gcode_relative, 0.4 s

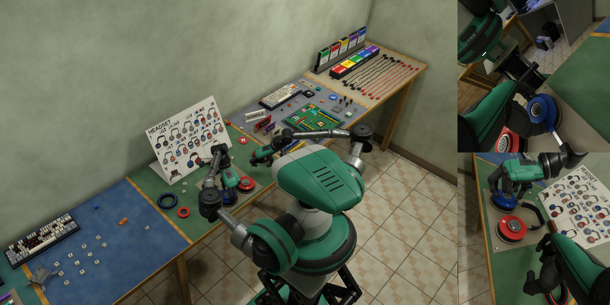R 474 -221 60, 0 0 -100, 72 70 0, 28, tips 16 17 107, 16 77 108, 7 44 74, -10 40 66, -21 39 60. L 471 10 46, 1 -1 -100, 97 -23 1, 53, tips 15 -12 124, 24 -80 125, 5 -79 126, -10 -43 56, -22 -42 51. Base. Camera -373 787 1426, 53 -49 -70, -68 -73 0

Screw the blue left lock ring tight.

T1 G91 G1 X0.0 Y0.0 Z0.0 A0.0 B0.0 C0.0 S28.3
T2 G91 G1 X0.3 Y-0.1 Z0.3 A0.0 B-0.1 C6.1 S60.3
T2 M100 (thumb) -0.7 4.8 0.2
T2 M100 (index) 0.2 -3.8 0.1
T2 M100 (middle) -0.3 -5.4 -0.9
